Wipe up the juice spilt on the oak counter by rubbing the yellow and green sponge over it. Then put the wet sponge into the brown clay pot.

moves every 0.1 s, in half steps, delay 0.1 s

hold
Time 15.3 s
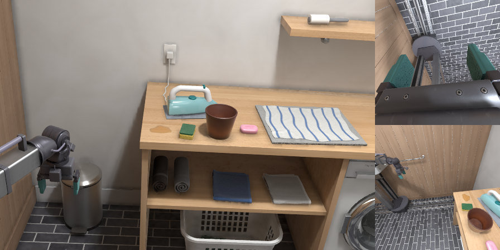C528 R412717545500600500600500502094e401669522

R500500500500476500500
R500500500500438500500
R500500500500432500500
R500500500500458500500
hold
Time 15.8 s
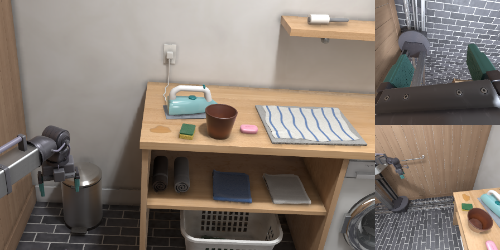C528 R412717545500600500593500536094e401669522

hold
hold
R500496500
R500486500e500486500
R500470500e500470500
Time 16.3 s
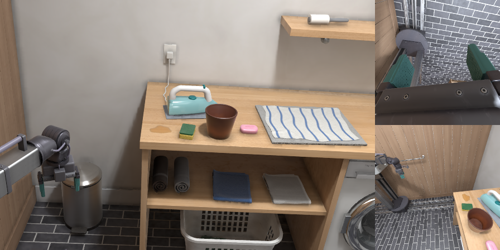C528 R412717545500600500593500537094e401669522

R500456500e500458500
R500442500e500450500
R500436500e500450500
R500436500e500450500
R500436500e500450500
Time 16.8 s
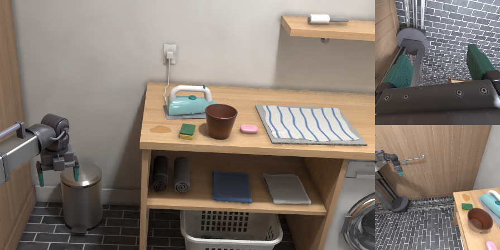C528 R412705545500600500593500536094e401656522

R500438500e500450500
R500438500e500450500
R500436500e500450500
R500436500e500450500
R500438500e500450500
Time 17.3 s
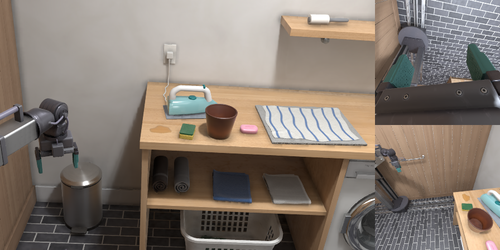C528 R412694545500600500593500536094e401646522

R500442500e500450500
R500454500e500454500
R500470500e500470500
hold
hold
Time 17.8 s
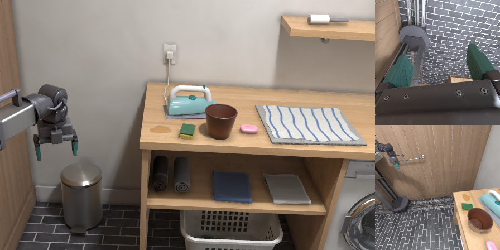C528 R412684545500600500593500536094e401635522

hold
B501500500
B505500500
B510500500
B515500500
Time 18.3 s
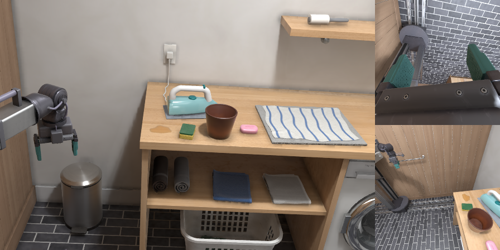C528 R412684546500600500593500536094e401635524

B520500500
B525500500
B531500500
B535500500
B540500500
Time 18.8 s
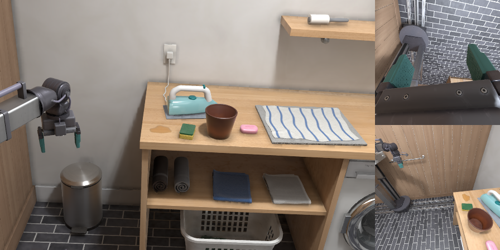C528 R412684558500600500593500536094e401635534

B543500500
B548500500
B552500501
B556500501
B559500500
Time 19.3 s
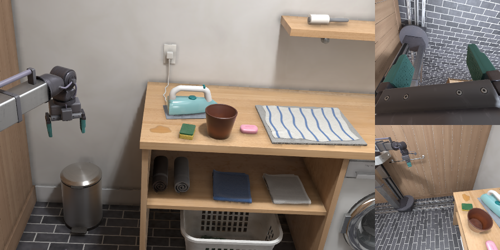C528 R411684583500600500593500537094e401635557

B563500500
B565500500
B568500500
B570500500
B573500501
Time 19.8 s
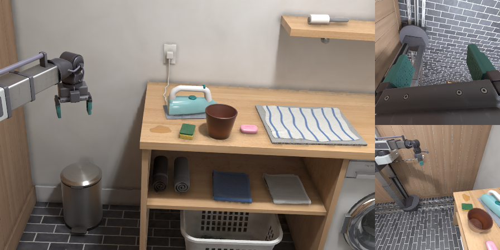C528 R411684616500600500593500536094e400635590

B575500501
B576500500
B577500500
B579500500
B579500500
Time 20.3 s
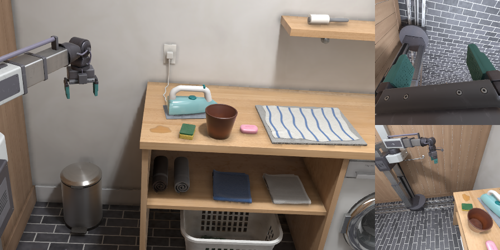C528 R409684655500600500593500537094e399635629

B580500500
B580500501
B578500501
B578500500
B576500500
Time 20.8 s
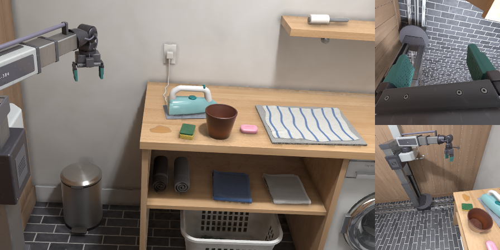C528 R408684696500600500593500537094e397635670

B576500500
B575500501
B572499500
B569499500
B567500500
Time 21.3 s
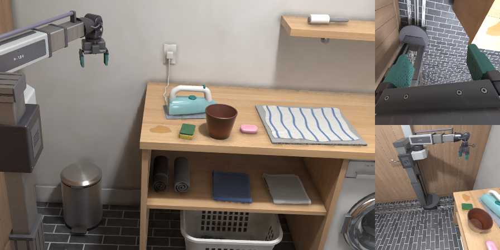C528 R407684735500600500593500537094e397635708

B563500501
B561500500
B557500500
B553500500
B550500501
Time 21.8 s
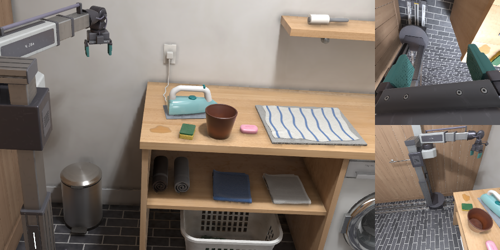C528 R406684766500600500593500537094e396635741

B545500500
B541499500
B537499500
B532500500
B527500500
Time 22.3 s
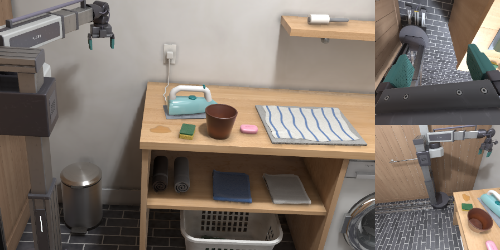C528 R406684788500600500593500537094e395635764

B522500500
B517500500
B512500500
B508500500
B503500499
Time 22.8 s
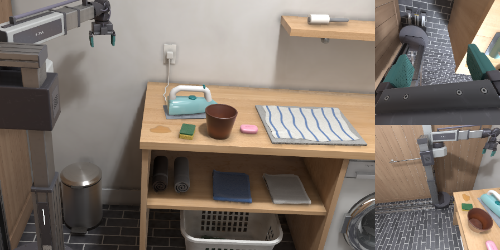C528 R406684798500600500593500537094e395635774

B501500493
B500500484
B501500473
B502500463
B503500454
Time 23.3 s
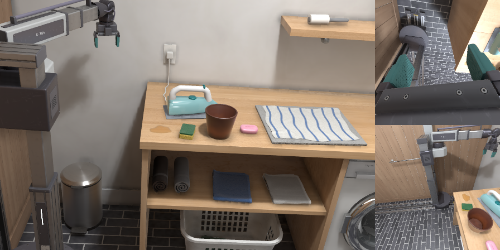C528 R415684793500600500595500530094e403635772

B504500446
B504501439
B505501432
B505501425
B505501422
